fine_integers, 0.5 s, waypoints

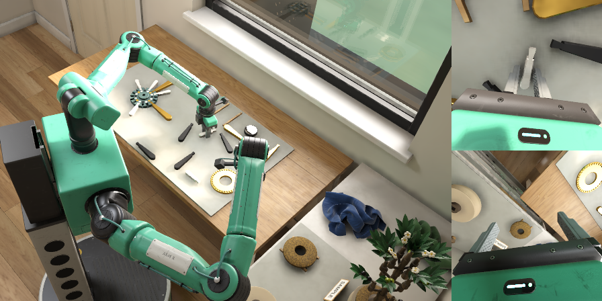R 478 -281 1110, 1 1 -100, 22 98 1, 110. L 565 268 802, 1 0 -100, 6 -100 0, 25. Base. Camera 12 -1039 2317, 29 59 -75, 92 -38 6
47752,-28118,111049,3497,31134,97,11000,56540,26783,80243,31397,970,103,2488,0,0,0

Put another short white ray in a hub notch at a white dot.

47751,-28091,111056,3498,31134,96,11000,56554,26771,80270,31307,1159,111,988,-4,40,1
